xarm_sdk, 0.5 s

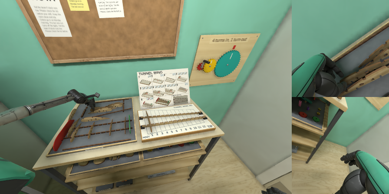R 301 -432 791, 0 0 -100, 100 0 0, 96, tips 15 -12 123, 21 106 124, 4 106 125, -13 107 122, -28 104 102. L 562 569 899, 9 5 -99, -87 -48 -10, 4, tips 15 -34 124, 16 -61 126, 6 -44 74, -10 -41 66, -22 -39 59. Base. Head 15 30. Camera 118 24 1375, 79 23 -56, 27 -96 -2
right.set_servo_cartesian([301.0, -432.1, 791.1, 179.8, 0.2, 90.0])
right.set_gripper_position(850)
right.move_thumb(15.0, -12.1, 123.0)
right.move_index(21.1, 105.7, 124.2)
right.move_middle(4.0, 106.3, 125.3)
right.move_ring(-12.5, 106.7, 121.6)
right.move_little(-28.1, 104.4, 102.2)
left.set_servo_cartesian([561.6, 569.1, 898.7, -174.2, 0.1, -61.2])
left.set_gripper_position(32)
left.move_thumb(14.8, -33.6, 124.1)
left.move_index(15.8, -60.7, 125.7)
left.move_middle(6.4, -43.7, 74.3)
left.move_ring(-10.1, -40.6, 65.6)
left.move_little(-21.6, -38.7, 59.1)
base.move(0.0, 0.0, 0.0)
head.move(15.5, 30.4)

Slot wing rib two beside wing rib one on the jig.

right.set_servo_cartesian([300.9, -432.3, 791.0, 179.8, 0.1, 90.0])
right.move_thumb(14.9, -12.0, 123.1)
right.move_index(21.1, 105.6, 124.3)
right.move_ring(-12.6, 106.7, 121.6)
left.set_servo_cartesian([561.3, 569.8, 895.2, -174.2, 0.1, -61.1])
left.set_gripper_position(0)
left.move_thumb(14.8, -37.6, 124.1)
left.move_index(15.8, -54.7, 125.7)
left.move_middle(6.4, -43.7, 74.5)
left.move_ring(-10.1, -40.5, 65.2)
left.move_little(-21.0, -38.8, 58.4)
